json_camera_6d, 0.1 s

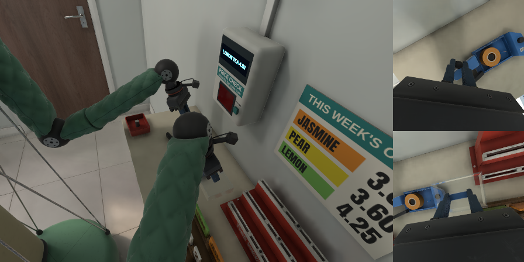R 47 125 612, 27 60 75, 41 63 -66, 39. L -35 -51 832, 35 78 53, -31 62 -72, 17. Camera 1470, 8 -74 -67
{"right": {"position": [0.047, 0.125, 0.612], "rotation": [0.871, -0.486, 0.071, 0.407, 0.634, -0.658], "gripper": 0.039}, "left": {"position": [-0.035, -0.051, 0.832], "rotation": [0.886, -0.087, -0.456, -0.308, 0.625, -0.718], "gripper": 0.017}}

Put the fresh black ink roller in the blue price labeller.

{"right": {"position": [0.047, 0.125, 0.612], "rotation": [0.871, -0.486, 0.071, 0.407, 0.634, -0.658], "gripper": 0.000}, "left": {"position": [-0.028, -0.016, 0.793], "rotation": [0.868, -0.057, -0.494, -0.365, 0.602, -0.711], "gripper": 0.000}}
